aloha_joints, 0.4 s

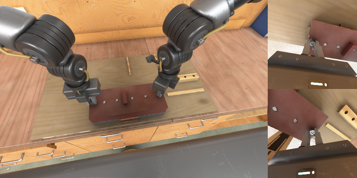R joints 118 22 -119 137 -60 5 -25, 373 -169 120, 0 0 -100, 72 -69 0, 16. L joints 111 17 -108 134 -68 6 25, 375 124 119, 1 0 -100, -1 -100 0, 16. Torso joints 801. Base. Head -9 57. Camera 120 -11 563, 54 -9 -84, -16 -99 0
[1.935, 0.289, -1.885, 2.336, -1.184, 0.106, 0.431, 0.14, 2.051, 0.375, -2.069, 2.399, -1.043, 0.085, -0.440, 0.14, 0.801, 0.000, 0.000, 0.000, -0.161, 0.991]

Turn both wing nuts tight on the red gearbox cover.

[1.928, 0.292, -1.886, 2.339, -1.186, 0.105, -0.513, 0.00, 2.068, 0.361, -2.101, 2.405, -1.013, 0.073, 0.509, 0.00, 0.802, 0.000, 0.000, 0.000, -0.160, 0.990]
